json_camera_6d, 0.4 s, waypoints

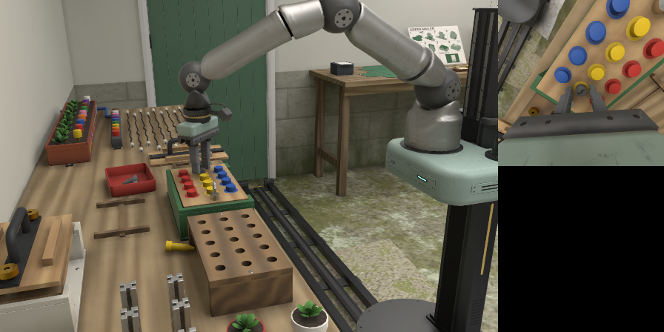R -121 1 1198, 3 94 33, -50 30 -81, 33. Camera 486, -3 -94 -33
{"arm": {"position": [-0.121, 0.001, 1.198], "rotation": [0.868, 0.139, -0.477, -0.496, 0.302, -0.814], "gripper": 0.033}}

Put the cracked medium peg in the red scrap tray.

{"arm": {"position": [-0.121, 0.005, 1.200], "rotation": [0.868, 0.141, -0.477, -0.496, 0.301, -0.814], "gripper": 0.018}}
